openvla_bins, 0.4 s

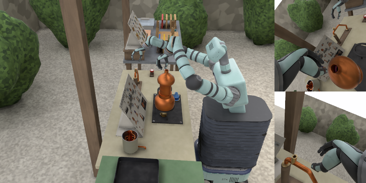R -8 -263 1999, -19 96 19, -98 -21 7, 35, tips 13 15 104, 18 64 105, 4 63 105. L 174 -161 1620, 17 85 51, 93 4 -37, 14, tips 13 -26 104, 18 -54 105, 3 -52 105. Base. Camera 1922, -2 -82 -57

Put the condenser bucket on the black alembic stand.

128 128 128 128 128 128 112 128 128 128 128 128 128 128 128 128 91 180 100 129 112 123 41 128 128 128 128 129 128 128 128 128 128 128 128
